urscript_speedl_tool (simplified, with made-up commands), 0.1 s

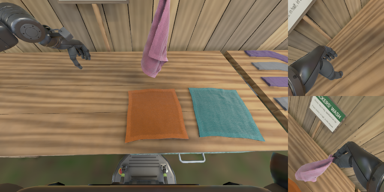R 76 42 424, -8 97 22, -34 -24 91, 0, tips 16 43 124, 22 53 126, 7 44 123, -13 47 122, -27 49 109. L -301 303 414, 0 100 0, -17 0 -99, 57, tips 15 -11 124, 21 -83 125, 4 -83 125, -12 -83 121, -28 -85 109. Base. Head 0 47. Camera 1264, 0 83 56, 100 0 0

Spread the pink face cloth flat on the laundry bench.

right: speedl(in_tool([0.000, 0.000, 0.000, 0.00, 0.00, 0.00]), a=5)
right: rq_move(255)
right: set_thumb([0.000, 0.000, 0.000])
right: set_index([0.000, 0.000, 0.000])
right: set_middle([0.000, 0.000, 0.000])
right: set_ring([0.000, 0.000, 0.000])
right: set_little([0.000, 0.000, 0.000])
left: speedl(in_tool([0.000, 0.000, 0.000, 0.00, 0.00, 0.00]), a=5)
left: rq_move(101)
left: set_thumb([0.000, 0.000, 0.000])
left: set_index([0.000, 0.000, 0.000])
left: set_middle([0.000, 0.000, 0.000])
left: set_ring([0.000, 0.000, 0.000])
left: set_little([0.000, 0.000, 0.000])
set_base([0.000, 0.000, 0.00])
set_head([0.00, 0.00])
